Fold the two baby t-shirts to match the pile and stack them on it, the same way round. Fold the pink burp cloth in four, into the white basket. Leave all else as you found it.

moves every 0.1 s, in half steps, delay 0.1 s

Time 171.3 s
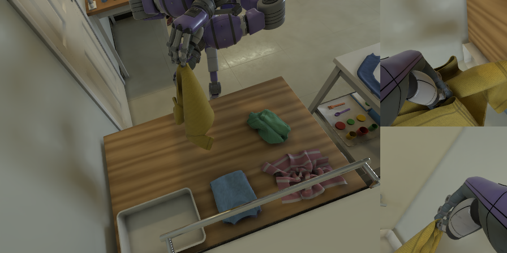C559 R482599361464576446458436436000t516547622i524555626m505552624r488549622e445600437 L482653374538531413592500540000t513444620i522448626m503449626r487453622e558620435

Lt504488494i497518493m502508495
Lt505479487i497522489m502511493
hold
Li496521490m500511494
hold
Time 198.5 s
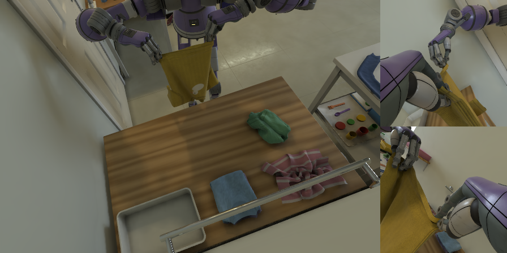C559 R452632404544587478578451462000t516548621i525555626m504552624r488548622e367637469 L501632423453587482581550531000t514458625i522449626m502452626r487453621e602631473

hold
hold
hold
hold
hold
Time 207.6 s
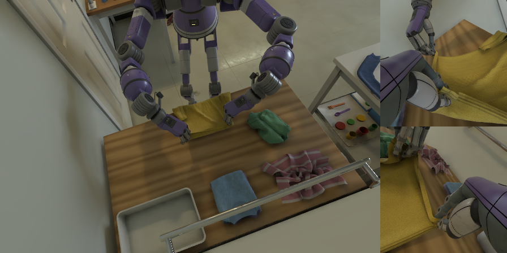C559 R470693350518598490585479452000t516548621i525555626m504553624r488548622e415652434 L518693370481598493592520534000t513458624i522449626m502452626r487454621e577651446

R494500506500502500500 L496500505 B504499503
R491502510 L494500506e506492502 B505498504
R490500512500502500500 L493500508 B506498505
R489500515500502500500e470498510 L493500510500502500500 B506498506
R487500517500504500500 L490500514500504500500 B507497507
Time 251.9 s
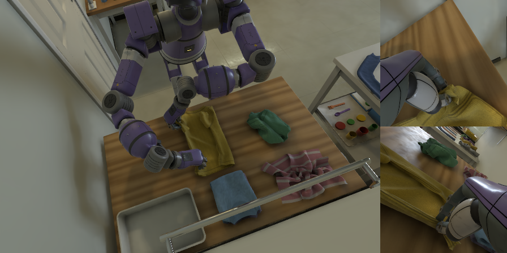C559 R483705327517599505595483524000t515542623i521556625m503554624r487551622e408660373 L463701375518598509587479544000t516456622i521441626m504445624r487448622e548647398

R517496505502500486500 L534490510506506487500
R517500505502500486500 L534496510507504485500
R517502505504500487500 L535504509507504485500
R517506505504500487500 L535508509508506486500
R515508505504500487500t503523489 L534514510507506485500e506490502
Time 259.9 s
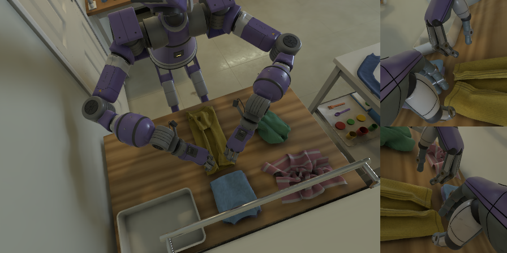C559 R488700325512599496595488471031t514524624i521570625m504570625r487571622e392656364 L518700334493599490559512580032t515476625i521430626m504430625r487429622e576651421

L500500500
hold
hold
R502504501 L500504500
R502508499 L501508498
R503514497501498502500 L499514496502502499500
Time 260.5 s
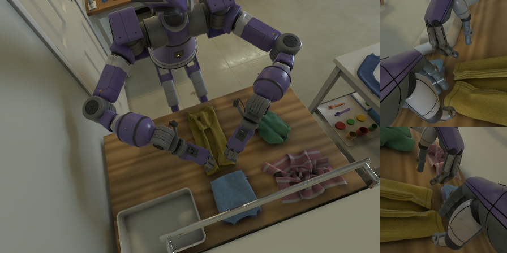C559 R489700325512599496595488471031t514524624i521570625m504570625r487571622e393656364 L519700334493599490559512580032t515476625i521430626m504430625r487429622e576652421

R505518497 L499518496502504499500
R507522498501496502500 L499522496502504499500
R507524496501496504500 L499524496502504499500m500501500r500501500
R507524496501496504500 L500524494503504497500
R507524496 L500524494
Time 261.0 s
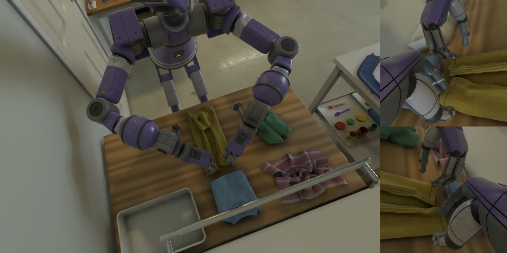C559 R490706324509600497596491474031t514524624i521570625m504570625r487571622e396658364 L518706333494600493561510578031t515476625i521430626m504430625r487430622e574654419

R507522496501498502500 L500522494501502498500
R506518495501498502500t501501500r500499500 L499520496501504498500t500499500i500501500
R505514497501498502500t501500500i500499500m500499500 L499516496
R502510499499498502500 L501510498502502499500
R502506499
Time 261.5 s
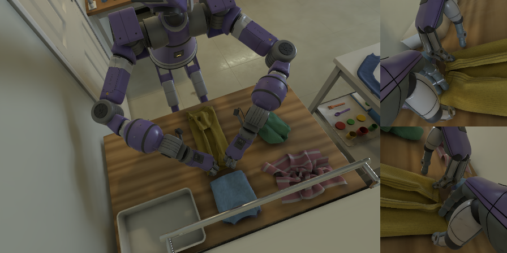C559 R492710323507600499597493476030t515524624i521570625m504570625r487570622e399660363 L519711332495600494563508577030t515476625i521431626m504431625r487430622e572656417

hold
R500500500
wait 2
R500504500 L500504500
R500506500 L500506500
R500508500 L500508500
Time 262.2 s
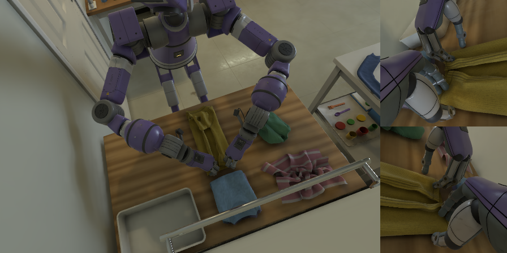C559 R492711323507600498597493476030t515524624i521569625m504569625r487570622e400660363 L519711332496600495564507577030t515476625i521431626m504431625r487430622e571656417

R500508500 L501506498
R500508500 L499508498
R500506500t500502500i500499500m500499500r500499500 L498508499t500499500i500501500r500502500
R502508501t500505499i500498500r500494500 L500508500t501494499i500503499m500501500r500506500
R502508499t501512497i500494498m500497499 L500508500t501490498i500505499m500502500
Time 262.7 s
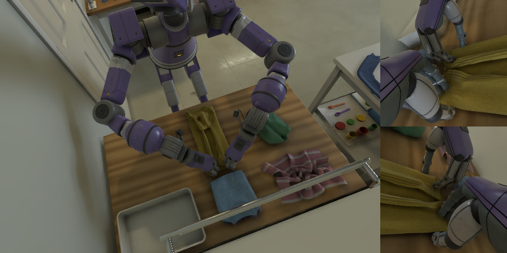C559 R492713323507600498597493476029t515524624i521569625m504569625r487569622e400661363 L518713332496600494564507577029t515475625i521432625m504432625r487431622e571657417

Rt501519495i500490498m500495499 Lt501488497i500506498m500503499r500505500
R500508500t501515496 L500508500t500493498i500505499
Rt500507498i500495499r500498500 Lt500499500i500503500m500501500r500502500
Rt500498501i500499500r500497500 L501508502t500504501i500501501m500499501
R498508499t499494503i500500501 Li500500501
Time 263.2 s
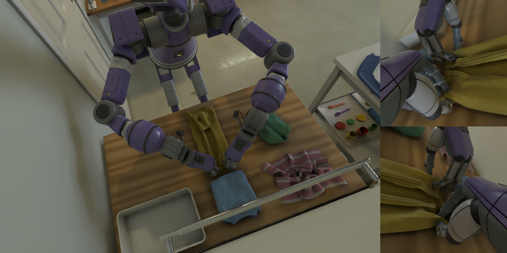C559 R492713323507600498597493476006t516542620i521561624m504564624r487563622e401661363 L518713331495600494564507577014t516464622i521436624m504435624r487437622e571657417

Rt499493503i500501501m500500501r500498500 Lt500504501m500500501r500501500
Rt499495502i500502501 L501510502
R498510501t500497501i500502501m500500501r500498500
Rt500497501r500501500 L502510501t500502501i500499500r500499500
R500510500t500495501i500504501m500502501r500504500 Lt500502501r500497500
Rt500494501i500505501r500506500 Lt500503501i500498500m500499501r500495500
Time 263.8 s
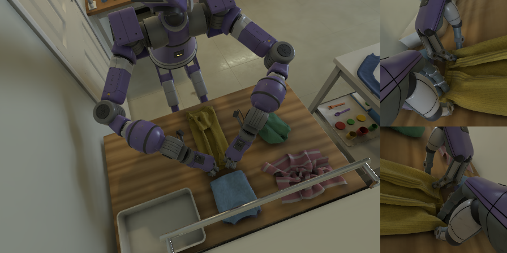C559 R492713323507600498597492476013t515534623i521561625m504564624r487560622e401661363 L518713331495600494564508577019t515470624i521436625m504435625r487439622e571657417

Rt500494501m500503501r500505500
Rt500493501i500505501
R500508500t500495501i500503501m500501501r500499500 Lt499501501i500500501m500501501r500501500
Rr500499500 Lt500496499i500501500m500501500r500505500
Rt500496501m500501502 L500510500t500490497i500504499m500502499
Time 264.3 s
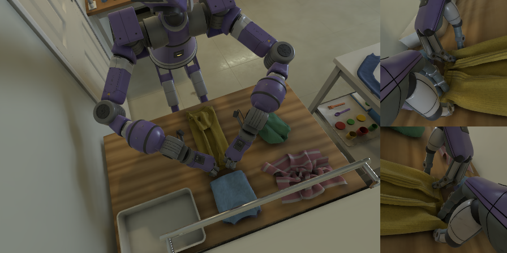C559 R493713323507600498597493476019t515530624i521564625m504564625r487565622e401661363 L518713331495600494564508577020t515470624i521436625m504435625r487434622e571657417

Ri501503501 Lt501488497i500505499m500503499r500505500
Rt500500501i501500501m500499501r500498500 Lt501491498i500505499
Rt500505499i500498500m500499500r500494500 Lt501488496i500508498m500504499
R500510500t501512497i500493498m500497499r500494500 Lt502484493i499511496m500505498
Rt502521493i499489496m500494498r500495500 L502510501m500505499r500501500
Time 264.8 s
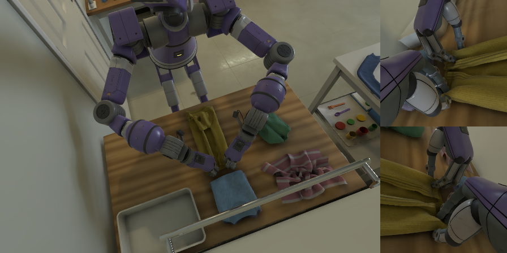C559 R493713323507600498597492476014t516534624i521562625m504563625r487560622e401661363 L518713331495600494564508577000t516455620i521440624m504440623r487440622e570657416

R500508500t502520493i499487496m500494498 Lt501490496
Rt501515494m500495498 L502508501t501491497i500509498r500502500
R498508499t501514494i500490497m500495499r500499500 Lt501489496i500510497m500503500
Rt502516493i500489496m500495499r500498500 L502510501t502488495i500511497r500502500
R500510500t502515494 Lt501489495m500504499r500502500
R500510500t501513495i499490497r500498500 Lt501492497i500509497m500503499
Rt501514494i499489496r500498500 Lt501490496i499510497
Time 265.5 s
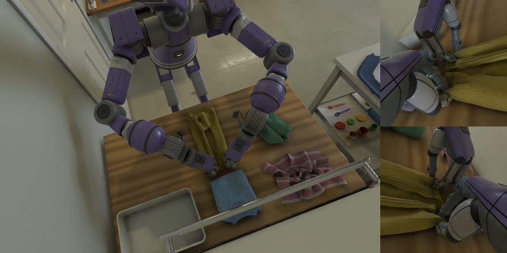C559 R493713323507600498597492476000t516542622i521558624m504557624r487556622e401661363 L518713331495600494564508577000t516455621i521441624m504443623r487444622e570657416

Rm501495499 L500510500t501488495i499511496m500503499r500501500
Rt502517493i500487496r500498500 Lt502485494i499512496m500504499
R501508498t502519492i500486495m500494498 Lt502483492i499514495m500505499
Rt502520491m500494498
R500510500i499485494r500499500 L501510498t502482491i500515494m500505498r500501500
R500510500t502521490m501494497
Lr500501500
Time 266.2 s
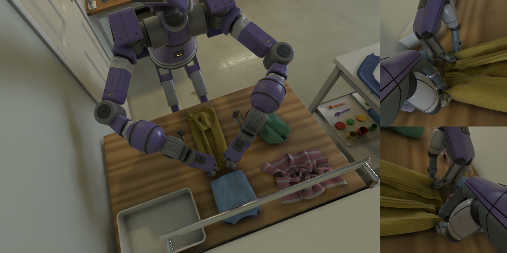C559 R493713323507600498597493476000t517542622i521557625m504556624r487554622e402661363 L517713331495600494564508577000t515455621i521441625m504444624r487445622e570657416

Lm501505498
Rm500494498
R500508500
hold
Rr500499500
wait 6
R500502500 L499502502500500500500
R501494498501500498500 L501496502499498502500
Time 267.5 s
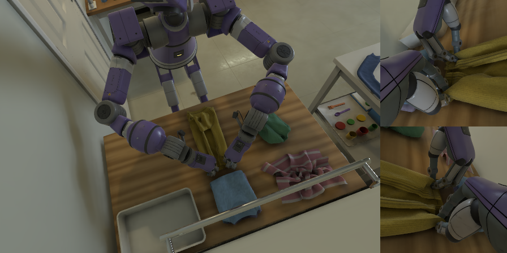C559 R493713323507600498597493476000t517542622i521557625m504556624r487552622e402661363 L517713330495600494564508577000t516455621i522442624m504444624r487446622e570657416

R501484496499500496500m500493497 L502484499497498503500
R499472496500502494500 L503472497497498503500r500501500
R500462492498502493500 L504462495494498505500
R501458490498502491500 L504458493494498506500
R503456489498502491500 L503456490492496506500
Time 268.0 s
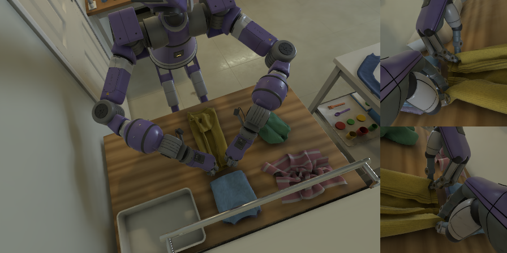C559 R494706322512599497596488476000t517542622i521557625m504556624r487552622e400660363 L518706330492599490562512577000t516455621i522442624m504444624r487446622e571656417

R503454484498504491500 L505456489492496506500
R503454482497504491500 L507454485492496506500
R504454480497504491500 L506454481494496506500
R505454476497506489500t502521490 L507454477492496506500
R506458475497506489500 L508456473492494506500e501484496
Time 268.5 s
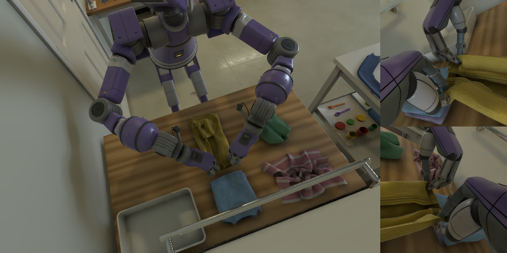C559 R495694317520598494594479473000t517542622i521558625m504556624r487552622e399657362 L519694326487598483558521579000t516455621i522442624m504444624r487447622e573653418

R508466473497506491500 L509466471492494506500e498488493
R508474473497506491500i498484493 L509474471492494506500e496494493
R509482471497506491500 L511484472492494506500
R507492469497506491500 L511490470492494506500
R510498466497506491500e514500496 L512498466490494505500
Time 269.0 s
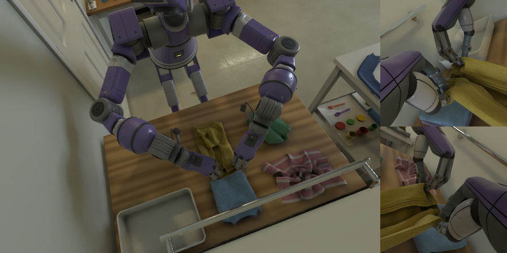C559 R498686308529595490589469468000t515542622i519558625m504556624r487552622e401656361 L522686317483595475552531580000t516455621i522442624m504444624r487447622e572651416

R512502462497508491500 L514502462490492505500
R513502458495508490500 L515504458490492505500
R513504456495508490500 L515502457490492505500
R513502456495508490500 L515502457490492505500
R513502456497508491500 L515502457492492506500
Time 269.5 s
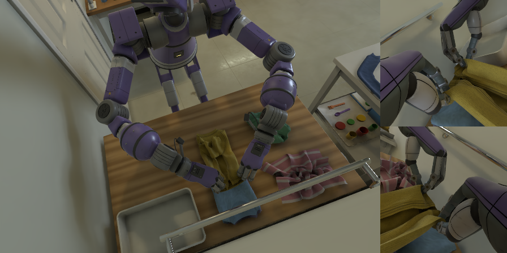C559 R501687298536592485584461464000t515542622i519558625m504556624r487552622e406657361 L526687307480592466545539580000t516454621i522442624m504444624r487447622e569654413

R512504460495506494500 L512504460493494504500
R512506462495506494500 L512508462495494503500
R511512464497506495500 L513514464496494501500
R511522464499506498500 L513520464496494501500
R511528464499506498500 L510528466496496501500
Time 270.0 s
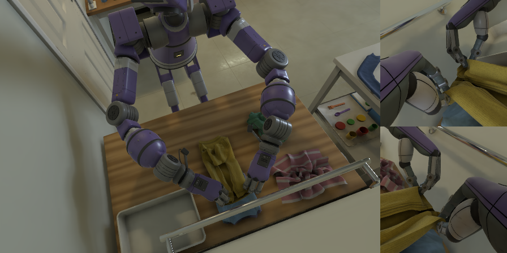C559 R505689287540589480580455460000t515542622i519558625m504556624r487552622e417660360 L529689295480589460539545580000t516454621i522442624m504444624r487447622e560657406

R510534467497504497500 L510534467498496501500
R509536471499504498500 L509536469498496499500
R508536473498504499500 L508536473498494499500
R509532478498504499500 L506532479
R505528483500504500500 L507528483500496500500
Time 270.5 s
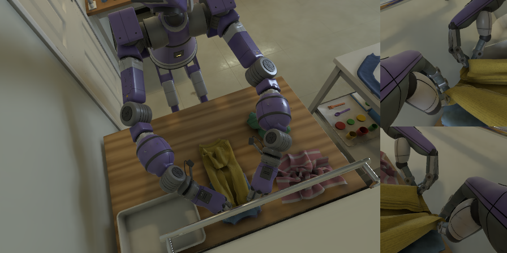C559 R507698279541588478578453458000t515543622i519558625m504556624r487552622e430661361 L532698288480588458536547581000t516454621i522442624m504444624r487447622e549660400

R503524489 L503524489
R502518492499502502500 L502516492
L501510496
R501502498
hold
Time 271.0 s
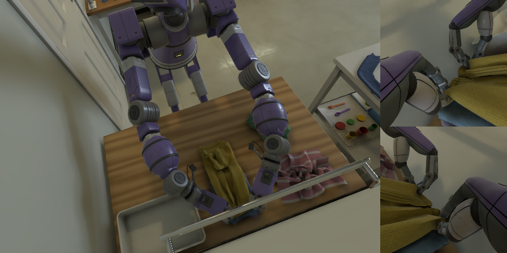C559 R508702278540589478577454457000t515543622i519558625m504556624r487552622e436660361 L532702286481589458536546581000t516454621i522442624m504444624r487447622e543660397

hold
hold
R500496500498502499500t503521491i501484494 L502496499i498514495
R498492499t502513495i501489496m500497499r500503500 L503492497498498499500t502490496i498509497m500502499r500497500
Rt500498500i501499499m500504500r500508500 Lt500505501i498500500m500495501r500492500
R500498500501500498500t499487502i501506500m500509501r500510500 Lt500516503i499493500m500491501r500489500
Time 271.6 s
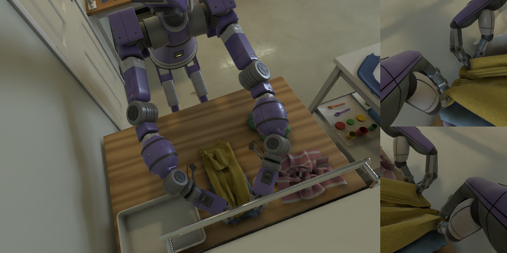C559 R508701277540588477577453456000t516542622i520558625m504557625r487555622e434661361 L533701286482588457535547581000t515455621i521442625m504443624r487444622e544660397

Rt499485502i501508500m500509500r500508499 Lt500518503i500492500m500491501
Rt500487502m500506501r500507500 Li500493501r500494500
Rt500494501i500503500 Lt500505501m500498501
R500496500i500501500m500501500r500504500 L502494501t500503500m500499500
R496488499499500502500r500502500 L503486503t500503500
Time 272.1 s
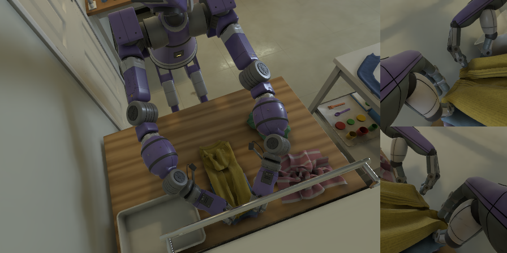C559 R508701278541588477576453456023t515528624i521566625m504566626r487565622e434661361 L533701286482588457535547581022t515471624i521434626m504434625r487434622e544660397

R492474500t500499500i500502500m500502500r500502500 L505474506502502499500t500503500i500498500m500498500r500498500
R488464505501500504500 L505464512
R485458516503500505500t500498500i500502500m500502500r500502500e447482490 L504454522505500497500m500498500r500497500e554478523
R482454532504500507500 L499454539507500498500t500501500i500499500e571472534
R480456546506500508500t500498500i500502500m500502500r500502500 L495456551509498497500t500501500i500499500m500498500
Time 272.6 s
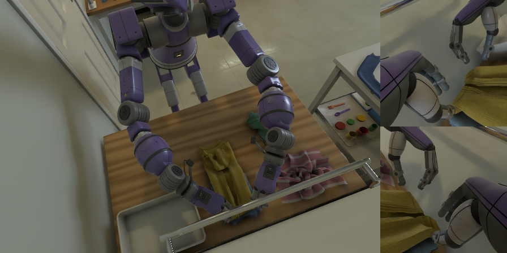C559 R505693280538590477578456456027t515526625i521568625m504568625r487568622e426659360 L534692289483590459536544582027t515474624i521432626m504432625r487431622e552657400

R479466556508502509500 L490468562511498497500i500499500m500499500
R480478561508502509500 L485480562511498497500t500501500i500499500m500499500r500499500
R481490563507502511500t500499500 L483490564514498496500
R483498562507502511500r500501500 L481498561514498496500t500501500i500499500
R483502562509502511500 L481502561514498496500
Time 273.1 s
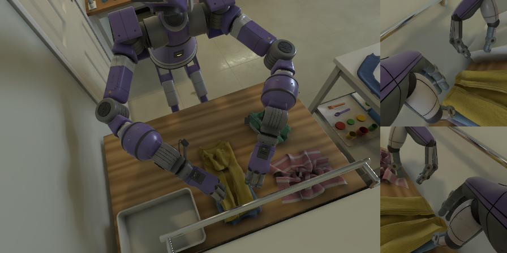C559 R499687297528594482581467452030t515524625i521569625m504570625r487570622e405654360 L530686307488594469535533587030t515476624i521431626m504430625r487430622e570649413

R483504564511502514500 L481506563514500496500
R483506564511502514500 L481506563516500494500
R483506564509502513500t500499500i500501500m500501500 L481506563516498494500t500501500m500499500e521484521
R482508566509502513500e474488505 L480506565514498494500
R485508562509500513500 L481508561514498496500
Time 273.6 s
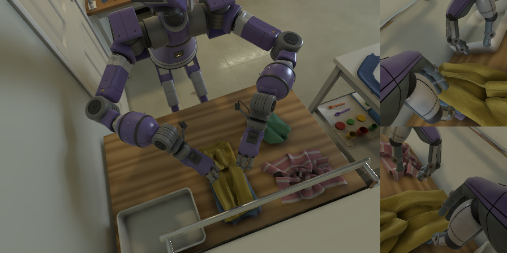C559 R493688314516598489583480447032t515524625i521570625m504570625r487571622e397652362 L525688325493598481535520591031t515476624i521430626m504430625r487430622e576647420

R485508562509500511500 L481510561514498496500
R484514560509502511500 L480514559514500496500
R485520558507502511500 L482520559514500496500
R486526559507500511500 L483526557512500495500
R485530556508500509500 L483530556510498495500
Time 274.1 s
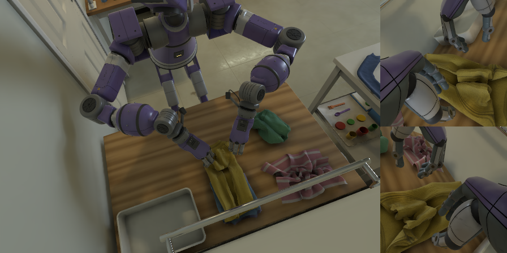C559 R488693330506600495584492446032t515523625i521570625m504571625r487571622e392652363 L520693341497600492535508593032t515477624i521430626m504429625r487430622e579647424

R486532554506500508500 L482532553509498497500e507504512
R488530547504502507500 L484530545509500498500
R490526539505502506500 L489526536509500498500
R493522529505500506500 L494522527
R495514517 L494514519502500499500
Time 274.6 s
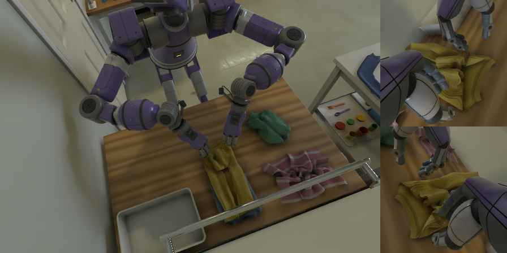C559 R485700342501600499583499444032t515523625i521570625m504571625r487571622e390655365 L517699352499600499534501594032t515477624i521430626m504429625r487430622e580649427

R500506508
hold
hold
hold
R500502500500502500500 L498504499500498500500
R501506502500504500500 L499508498
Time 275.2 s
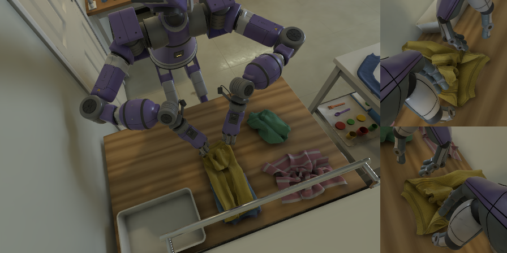C559 R485701343500600499583500445032t515523625i521570625m504571625r487571622e390656365 L516701354500600500534500594032t515477624i521430626m504429625r487430622e580650427

R505512506501506498500e502502501 L497512497500496500500
R505516506499508498500i500499500m500499500 L497516497500494500500m500501500
R504520507499510498500 L497520497498492501500
R505524510501512498500t500501500r500499500 L495522496498490501500i500501500m499500500
R508522509499512498500 L495522496498490501500t500499500m500501500
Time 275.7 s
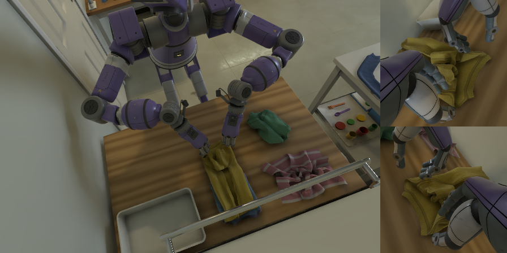C559 R486704344501600499580499440032t515523624i521570625m504570625r487571622e390657366 L515704353500600499529501596032t515477624i521430626m504430625r487430622e579652427

R506522508498512499500 L495522496498492499500
R505520510498512499500 L495520496498492499500
R506518508499510498500 L497518497498492499500
R503514505499508498500 L499514498
R501510502 L499510498500498500500
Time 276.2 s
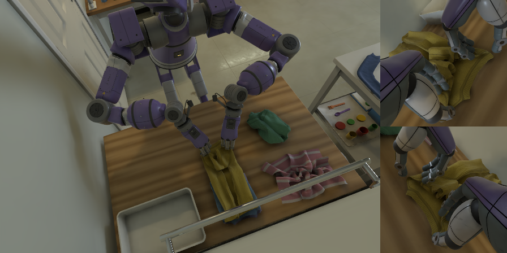C559 R487710347503600498573497432030t515524624i521569625m504570625r487570622e392662367 L514710352499600497521503598030t515476624i521431626m504431625r487430622e577656426

R501504502500502500500 L499504498499498502500
L498502499
hold
hold
hold
R500504500 L500502500
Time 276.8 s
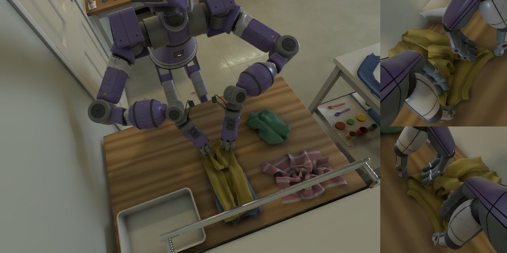C559 R488711347503600498571496430030t515524624i521569625m504570625r487570622e393664367 L514711351499600497520503598030t515476624i521431626m504431625r487430622e577657426

R500506500 L500504500
R500508500 L500506500
R500508500 L500508500
R500508500 L500508500
R500506500t500502500i500498500m500498500r500498500 L500506500t500498500i500501499m500501500r500502500
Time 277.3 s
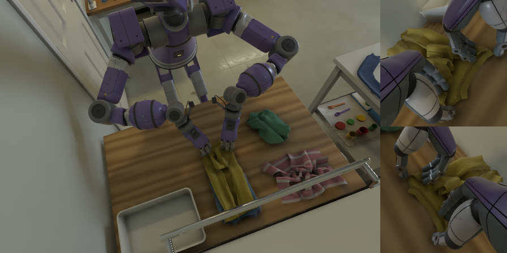C559 R488713347503600498571496430030t515524624i521569625m504569625r487570622e393664368 L514712351499600497520503598030t515476624i521431626m504431625r487430622e577658426

R501508498t501505499r500494500 L500508500t500496499i500504499r500507500
Rt500502500r500498500 L501508498t500499500i500503500m500502500r500503500
Rt500505499i500498500m500499500r500496500 Lt500498500i500501500m500501500r500504500
R500506500t501513496i500492498m500497499r500497500 Lt501489498i500506499m500503500r500502500
Rt502523492i499487496m500494498 Lt500501500i500500501m500499500r501500500
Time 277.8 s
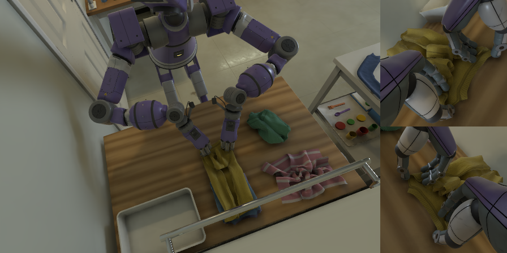C559 R488713347503600497571496430020t515531623i521565625m504567624r487564622e393665368 L514713351499600496520504598022t515471624i521434625m504434625r487435622e577658426

R500506500t502518494r500498500 Lt501492498i500506499m500502500r500503500
R500506500t501508498i500496499m500496500r500498500 Lt501491497i500508498m500504499r500504500
R500506500t500499502i500499501r500498500 L502508501t501491498i500507498m500503500
R498506501t500495503i500501501m500500502r500498500 Lt500496499i500504499m500502500
R498508501t499494503m500500502r500498500 Lt499502501i500501500r500502500
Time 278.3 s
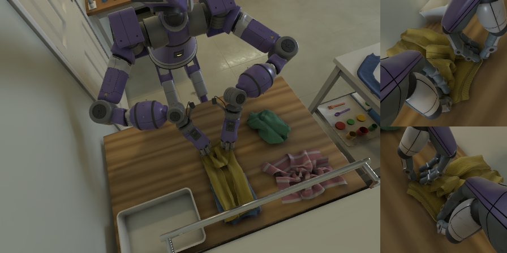C559 R488713347503600497571496430002t516543621i521558624m504562623r487561622e393665368 L514713351499600496520504598007t517461621i521440624m504438624r487439622e576659426

Rt499494502r500497500 L501508502t499505502i500500501
Rt499496501i500501501m500499501 Lr500502500
Rt499495501i500502501m500500501r501500500 L502508501m500500501
R498508499t499495501r500503500 Lt500500501i500501500
R500508500t499494502i501503501m500501502r500505500 L500508500t500495499i500503499m500502500r500501500
Rt500496502i501501501m500500502r500502500 Lt501491497i499505498m500503499
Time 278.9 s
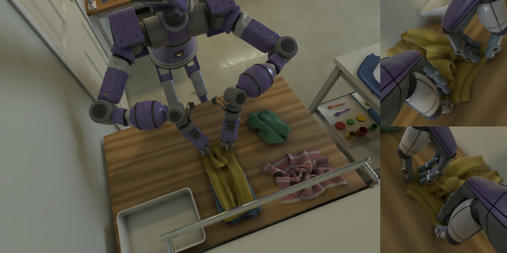C559 R488713346503600497571496430010t515536623i520561625m504562624r488560622e393665368 L514713351499600496520504598012t516466623i521440625m504438624r487442622e576659426

Rt500500501i500499500m500502501r500497500 L501508498t501485495i499509498m500505499r500502500
R498508499t501509497i499493498m500499500 Lt501489496
Rt501513495i499491497m500498499r500496500
R500508500t501513496m500497500 Lt500495499i500506498m500502500r500502500
R500506500t501513495i500493497m500496499 L504508501t500497499i500505498m500502500
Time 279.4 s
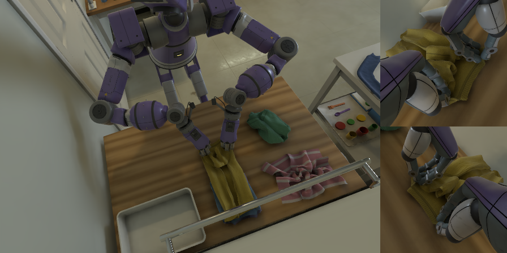C559 R489713346503600497571496430000t516544621i520555623m504560623r488558622e393665368 L513713350499600496520504598000t517454620i520445624m504443623r487444622e576659425

Rt502513494i500492497 Lt500495499i500507498m500503500r500502500
R500508500t502515493i500489496m500496499r500499500 L502508501t501492497i500509497m500504499r500502500
R501508498 Lt501492497i500508497
Rt502512494m500497500r500499500 Lt501494498i499507498r500502500
Rt503513494m500497500r500499500 L502508501t501493497i499508497
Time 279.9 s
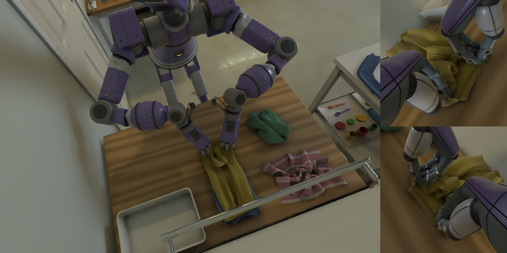C559 R489714346503600497571496430000t515549620i522555624m504556622r488556621e394665367 L513713350499600496520504598000t516454620i521446624m504445624r487446622e576659425

Ri499488495 Lt501489496i499510497m500504499
R498508499t503514493m500497500r500499500 Lt502486494i499511495m500505498
Ri498487495 L502508499t502484493i499513495r500501500
R499508498m501497500 Lt502483492i499514494m501506498r500502500
Rr500499500
R498508499 Lm501507497
Rm500498500
Ri500486495
